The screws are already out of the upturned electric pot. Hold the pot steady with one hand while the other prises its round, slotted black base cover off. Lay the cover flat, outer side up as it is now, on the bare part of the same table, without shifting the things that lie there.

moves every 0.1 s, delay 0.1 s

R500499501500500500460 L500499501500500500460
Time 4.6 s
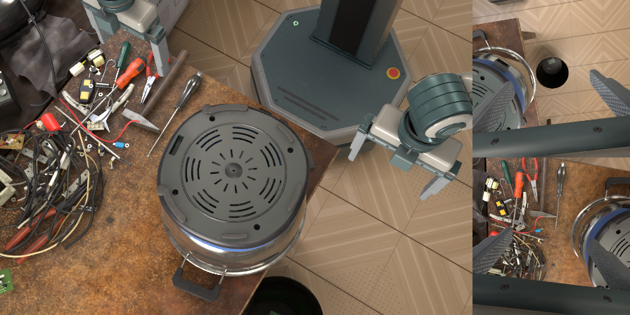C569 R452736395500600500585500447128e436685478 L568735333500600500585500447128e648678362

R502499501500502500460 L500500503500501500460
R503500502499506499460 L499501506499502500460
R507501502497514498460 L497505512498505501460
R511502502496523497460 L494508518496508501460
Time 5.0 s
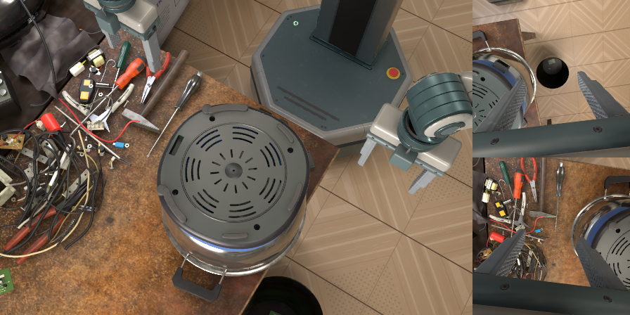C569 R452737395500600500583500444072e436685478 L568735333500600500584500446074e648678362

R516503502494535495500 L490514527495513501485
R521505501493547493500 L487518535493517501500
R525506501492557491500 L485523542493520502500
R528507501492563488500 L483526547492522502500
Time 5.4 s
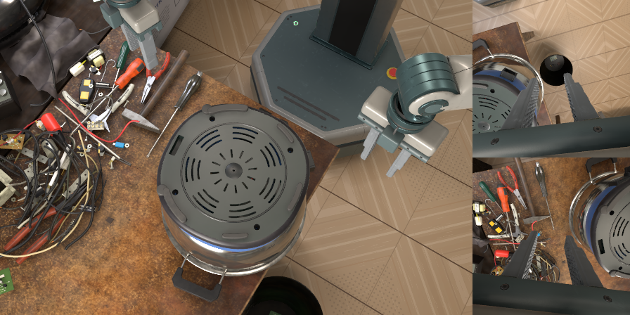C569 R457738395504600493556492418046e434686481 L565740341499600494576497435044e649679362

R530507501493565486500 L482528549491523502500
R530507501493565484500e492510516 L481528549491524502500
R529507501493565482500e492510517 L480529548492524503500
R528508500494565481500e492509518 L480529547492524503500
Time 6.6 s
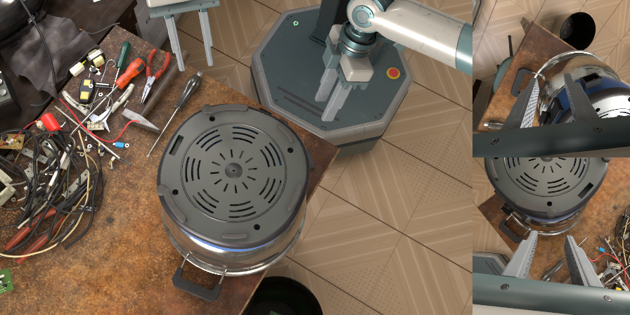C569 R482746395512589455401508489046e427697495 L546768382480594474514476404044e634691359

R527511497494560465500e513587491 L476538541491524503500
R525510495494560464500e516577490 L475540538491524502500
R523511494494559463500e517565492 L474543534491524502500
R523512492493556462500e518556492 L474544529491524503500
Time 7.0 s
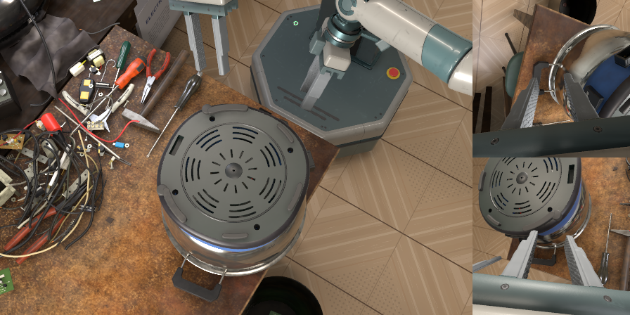C569 R490749393511582443422542546046e430719493 L538780394471591471490467406044e622700359

R519512492493550465500 L476542521492522503500
R515511491494543469500 L479537513493519502500
R510509492495533475500 L484529506495514502500
R506506493496523482500 L489520502497510501500
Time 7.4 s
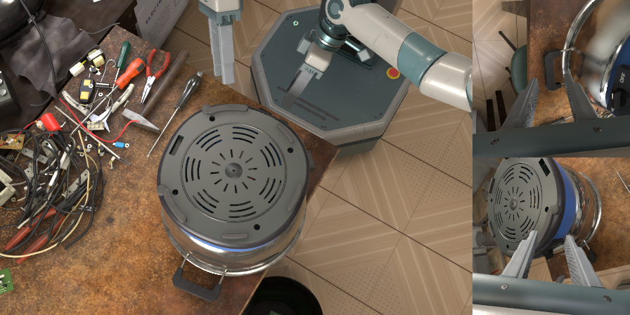C569 R496753391507574434474566571046e435735490 L531792400462588470470458414044e612710360

R503504496498514489500 L494512500498506501500
hold
L499502500
hold
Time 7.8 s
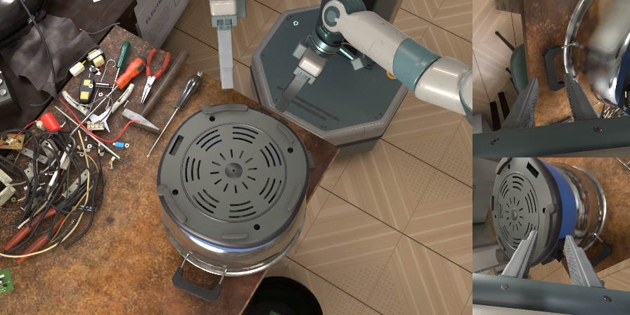C569 R496754389505572431494569572046e439741490 L529797400460587471465456417044e611713361

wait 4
R502499501 L501498501
hold
hold
L501499501
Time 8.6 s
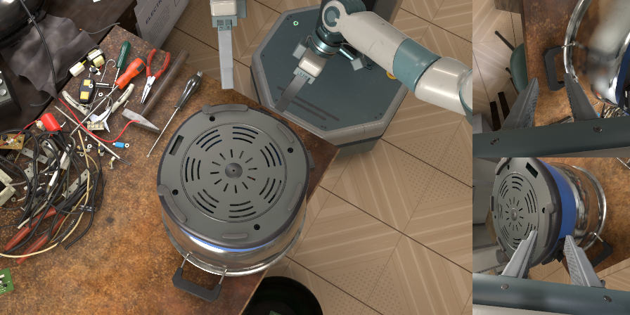C569 R497754389505572431495569572046e439742489 L529797400460587471465456417044e611713361

L501499501
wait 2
R500502498499500500495 L499504500
R499506495 L496509498
R498512489500499500500 L492517496
R497517485 L489523494
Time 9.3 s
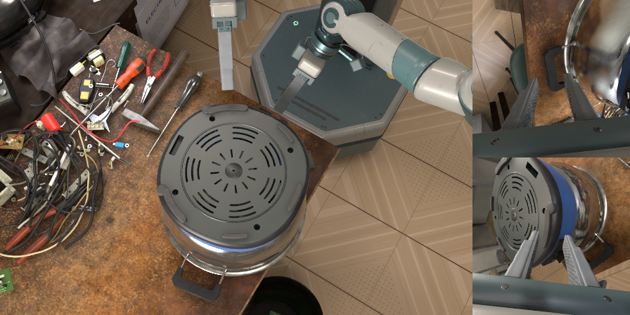C569 R496755388505572431495570572041e439742490 L528798400460587471465456417044e611714361

R498519483500498500500 L487527492
R499519483 L487528491
R500516485499498500500 L487526492
R501513488 L489524493
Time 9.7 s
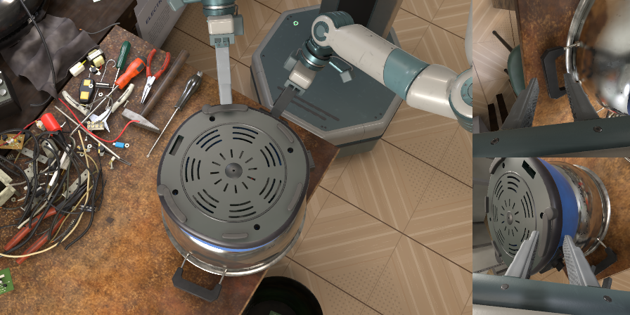C569 R496761383506572431494569572041e441745489 L524807397460587471465456417044e609719362

R501509491e503502498 L491518495
R501506494 L494513496
L497507498
L499503499500501500500
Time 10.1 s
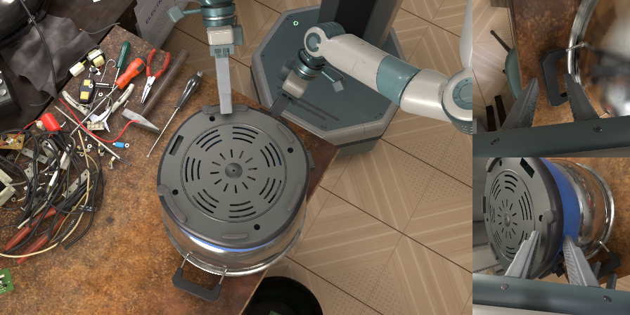C569 R496765380507572431493570571041e442747489 L521812395460587471465456417044e608723363

hold
L501500500500500500460
L501499500500500500460
L501499501500500500468
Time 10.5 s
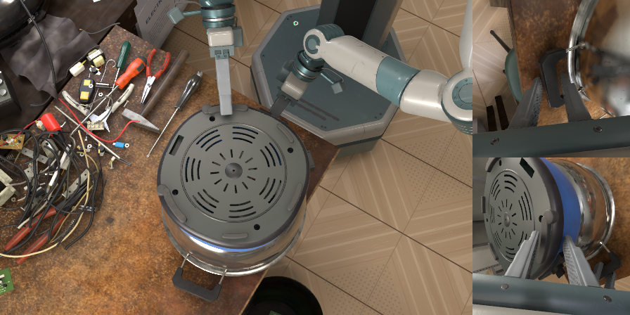C569 R496765380507572431493570571041e442747489 L521813395460587472465456417027e608723364

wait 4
R501500500
R501501499
R501502498
R501502498
R502501498
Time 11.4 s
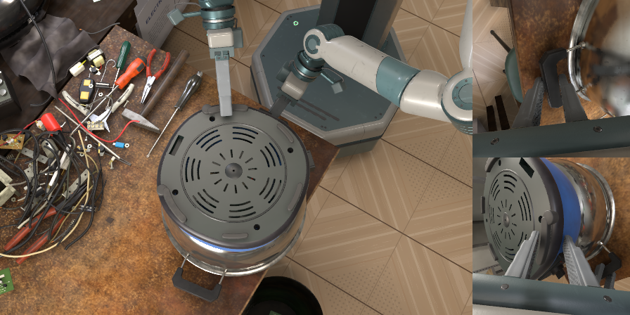C569 R496765379507572431493570571041e442747488 L521813395460587472465456417027e608723364

R502501498
R502501498
R501499501
hold
hold
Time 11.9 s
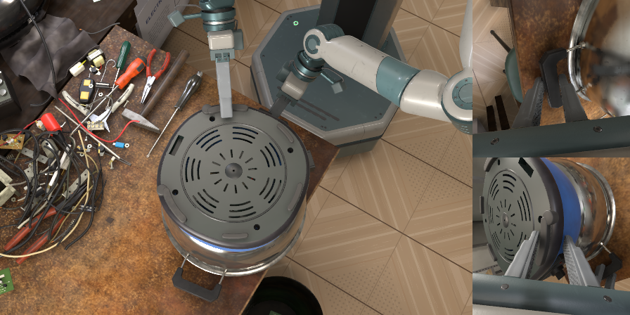C569 R496766379507572431493570571041e442747488 L521813395460587472465457417027e608723364

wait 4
R501498501
R501497502500500500460
hold
hold
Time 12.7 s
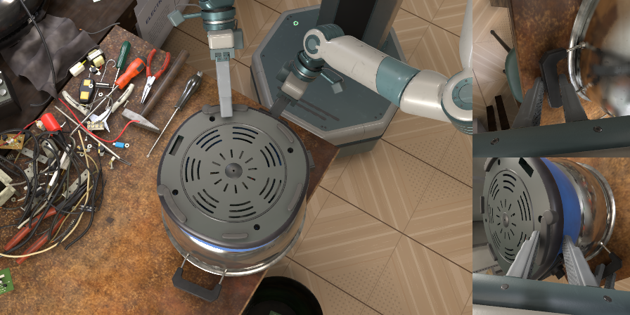C569 R496766379507572431493570572039e442747488 L521813395460587472465457417027e608723364

hold
hold
hold
hold
hold
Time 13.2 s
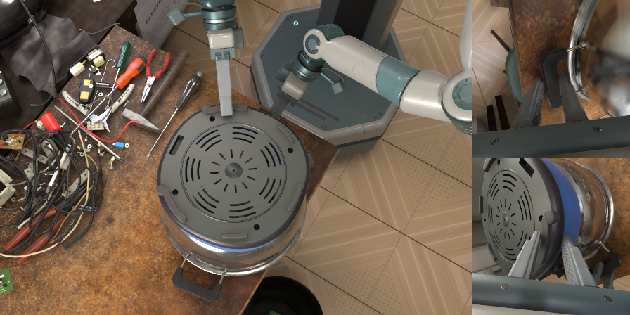C569 R496765379507573432493568573036e442746487 L521813395460587472465457417027e608723364

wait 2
R500499500
R500497500
R500496500
R500495500
R500494500
R500492500497500500500
R500491500
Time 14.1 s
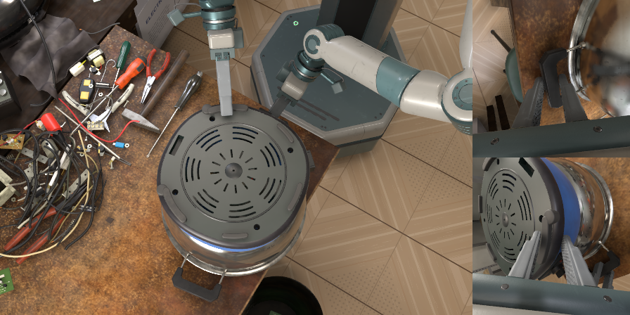C569 R496765379507574433493567573036e442746487 L521813395460587472465457417027e608723363

R500490500
hold
R501490500
hold
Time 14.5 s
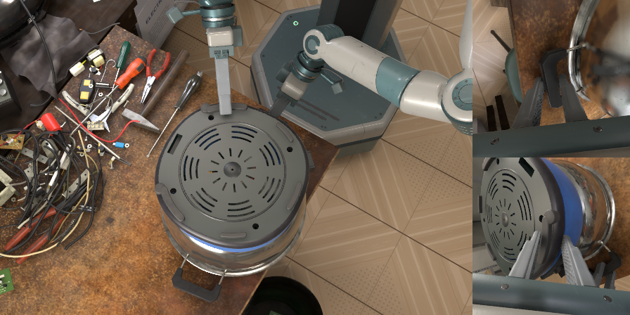C569 R495763379507572431493569572036e442745487 L520813395460587472465457417027e608723363

hold
R501499504
R501500508
R500502511
R500504510
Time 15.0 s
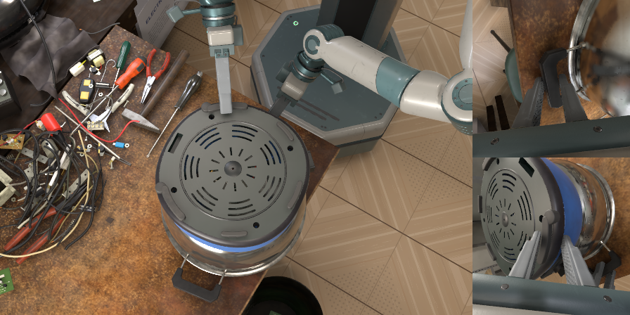C569 R496763380507573432493569572036e442745487 L520813395460587472465457417027e608723363

R500505508
R500505505499500500511
R501503503
R501502502
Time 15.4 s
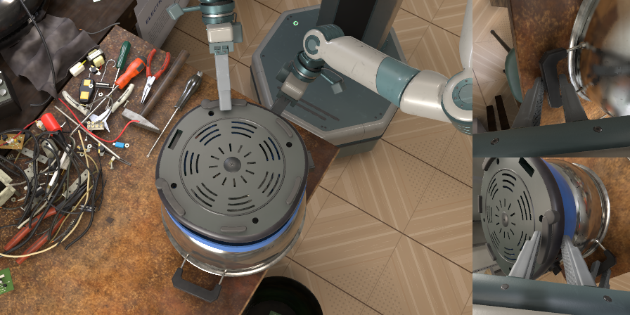C569 R495765382507572431493569572046e441747490 L520813395460587472465457417027e608723363

hold
hold
hold
hold
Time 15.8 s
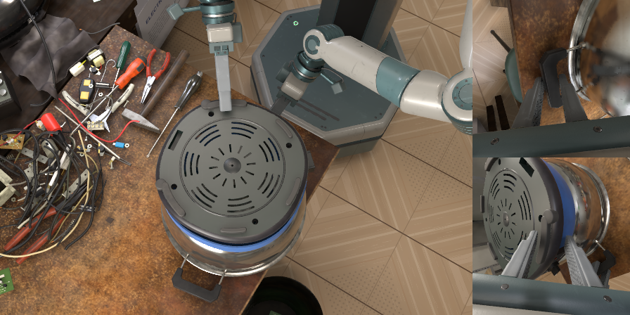C569 R495765382507572431493569572047e441747491 L520813395460587472465457417027e608723363

R501500498499500500500
R500502496498500500500
R500502496
hold
R501499499
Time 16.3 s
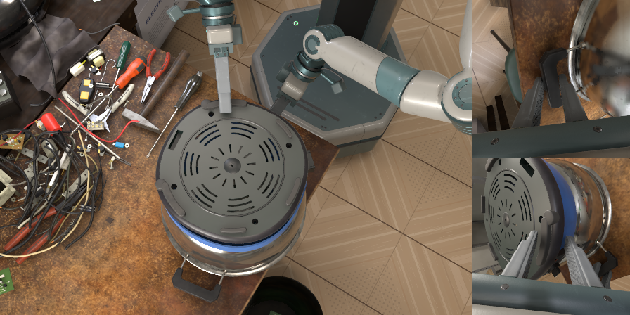C569 R495766381507571430493570571047e442748491 L520813395460587472465457417027e608723363

hold
R501499500500500500460
R501499501500500500460
R501499501500500500462
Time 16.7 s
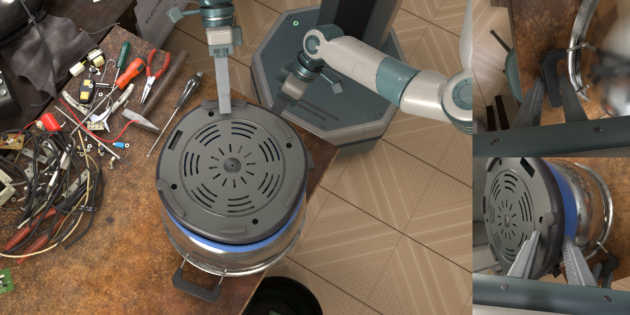C569 R495766381507571430493571570037e442748491 L520813395460587472465457417027e608723363

hold
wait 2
R501493501501501500500
R500486500
R498477498501502500500
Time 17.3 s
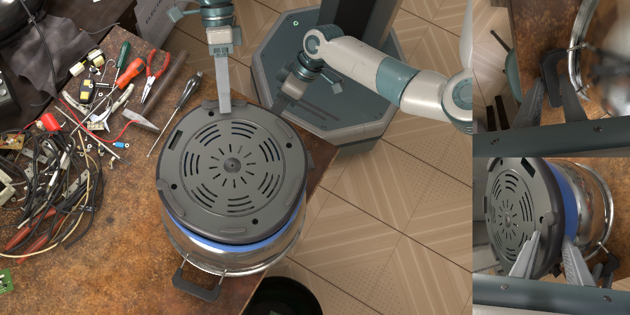C569 R495766381507570429493571570036e442749491 L520813395460587472465457417027e608723363

R495470495500503500500e497482486 L501499501500500500524
R488466487498504500500e497480485
R480465480497505500500
R471470469497505500500
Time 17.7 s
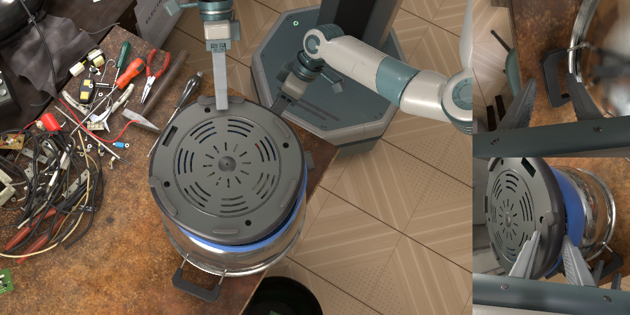C569 R493758379505572431495570572036e441744487 L521813395460587472465457417051e608723364

R463476461497506500500 L501498501
R457483454497507500500 L503494502
R453488451498507500500e506485478 L506488504
R451492449498507501500 L510476508
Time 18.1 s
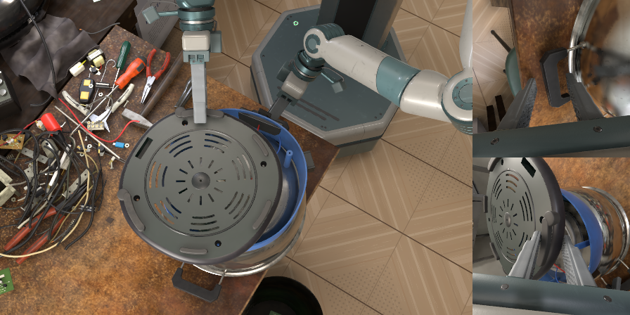C569 R482751366501571430500570571036e441738481 L521812395460587472465457417051e608723363

R450494448498507501500 L515463512
R449496448498508501500 L518450515
R449496448498508501500 L519440518
R449497448498508501500 L518434519
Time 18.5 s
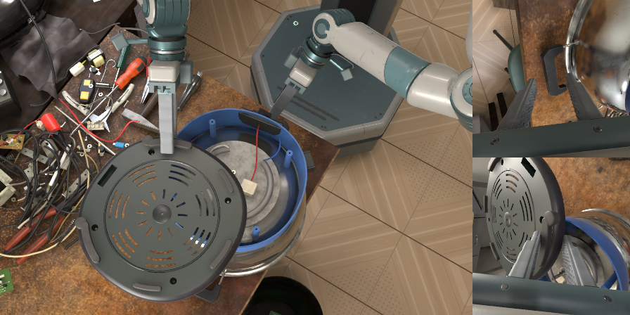C569 R467750350496572430505570571036e444733473 L525801399459587472465457417051e609717362

R449498448498507501500 L517431519
R450499449498507501500 L515429518
R452500451499507501500 L513429518
R456500455499507501500 L510433517
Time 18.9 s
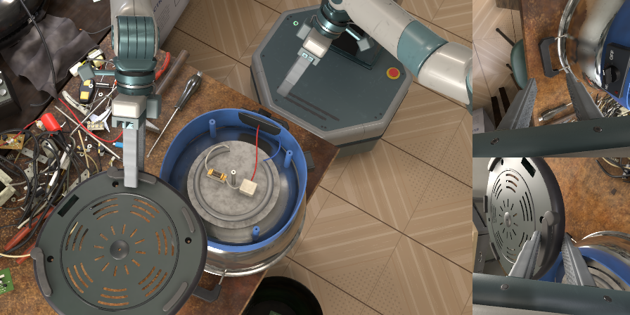C569 R451750333491572431510570571036e450728463 L530780404459587472465456417051e610704360

R460500459499506501500 L507440515
R466501465499506501500 L505453512
R471501471 L503466509
R477501477499504501500 L502480506
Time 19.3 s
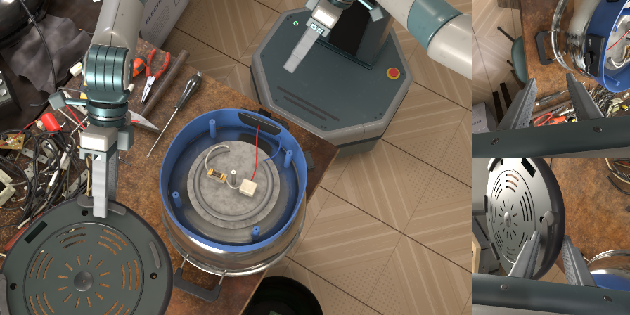C569 R439751320488573432515569571036e459720450 L532763408460587472465457417051e608688361

R483500484
R489500491
hold
R499498500498501501500
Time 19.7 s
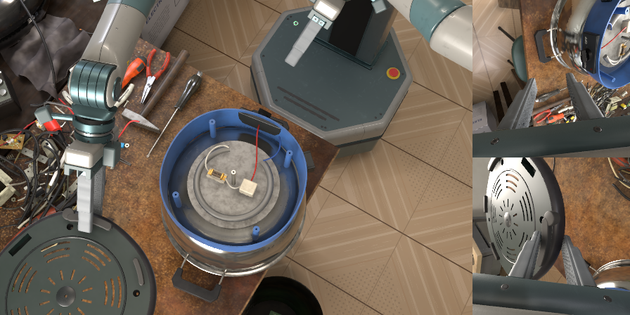C569 R433752315486573433516568571036e468712442 L532759409460587472465457417051e608684362

hold
R501498502
hold
R501498501499500501500 L501499501
hold
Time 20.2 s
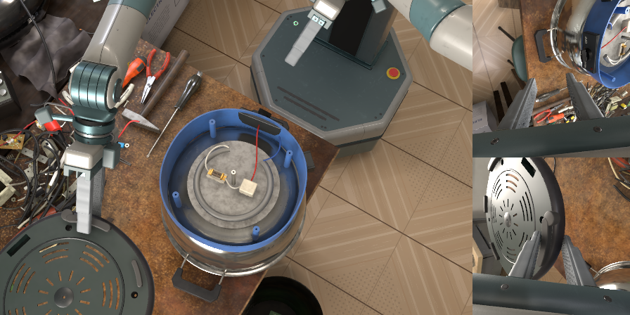C569 R433752314485572433517569570036e468712442 L532759409460587472465457417051e608684362

R501498502 L501501501
R501503502 L501505501
R501510502e506506495 L501511501e502512500
R501514502e506509495 L500515501e502515500
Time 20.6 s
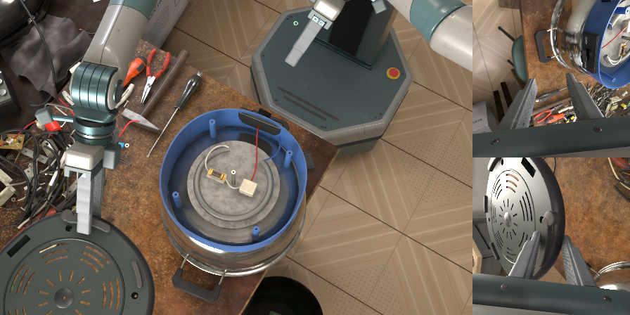C569 R433752314484573433516569571036e469712441 L532760409460587472465457417051e608685362

R501513502e505510495 L500514501e502515500
R502510502e504512496 L500512501e503515500
R502508502e503510496 L501510502e503512500
R502508503e503512496 L501509502e503513501
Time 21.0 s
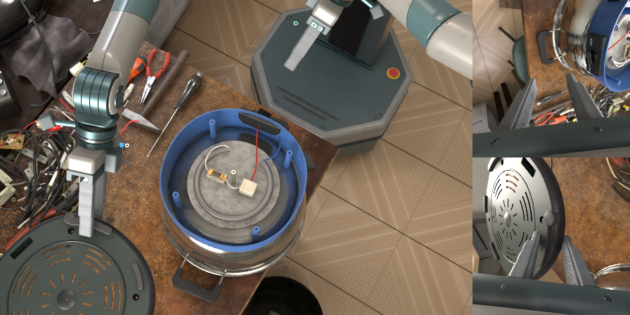C569 R433757314484573433516569571036e470715441 L532764409460587472465457417051e608689362

R502508503e503512496 L501510502e503513501
R501508502e503508496 L500509501e503511501
R501508502e503508496 L500510501e503511501
R501508502e503507496 L500509501e503510501
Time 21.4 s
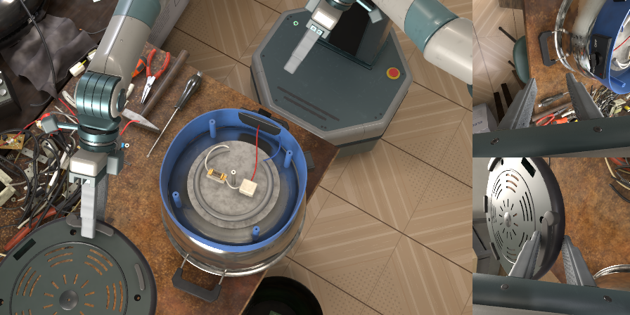C569 R433760314485573433516569571036e470719441 L532768409460587472465457417051e608692361

R501505503e502507496 L501507502e503509501
R501504503e502506496 L501505502e503508501
R501504503e502506496 L501506502e503508501
R501504502e503505496 L500505501e503508501
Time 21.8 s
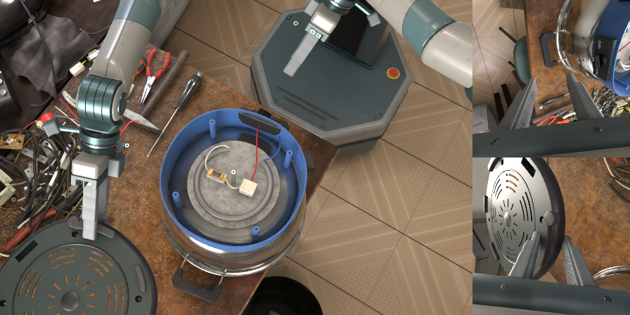C569 R433763314484573433516569571036e470721441 L532770409460587472465457417051e608695361

R502505502e503506496 L500507501e503509501
Re503507496 Le504508501
Re503505496 L501502501
Re503503496
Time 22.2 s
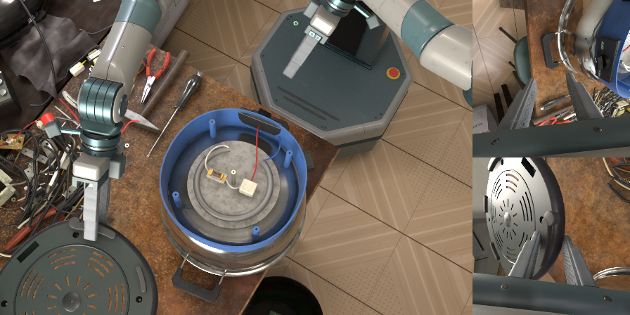C569 R433765314484573433516569571036e470723441 L532772409460587472465457417051e608697361

Re503501496
Re502500496
Re502500496
Re502500496
Re502500496
R501497502e502500496
R501500502e502499496 L500502501e503504501
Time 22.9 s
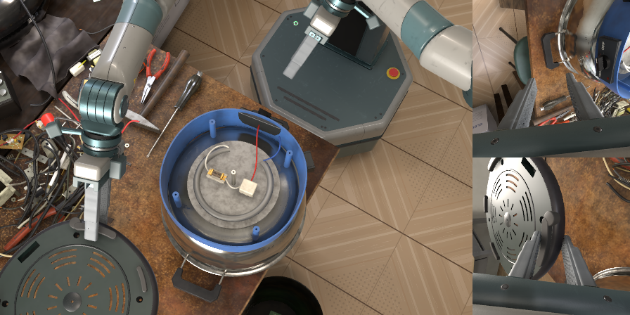C569 R433765314484573433516569571036e470724441 L532772409460587472465457417051e608697361

Re502500497 Le503505501
R500501502e502501496 L500503501e503505501
R501504502e502505496 L501506502e503508501
R501506503e502508496 L501508502e503510501
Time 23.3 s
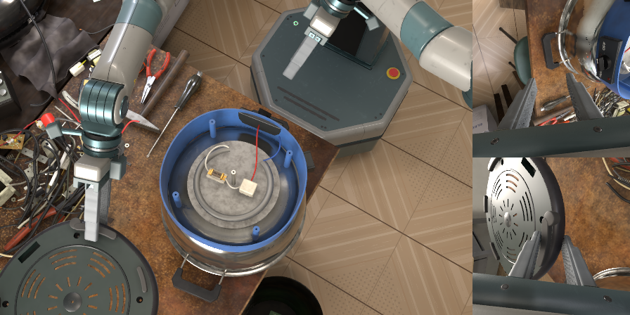C569 R433766314484573433516569571036e470724441 L532773409460587472465457417051e608698361

Le503510501
R501512502e502514496 L500514501e503516501
R501514502e503515496 L500516501e503518501
R501514502e504516495 L500516501e503519500
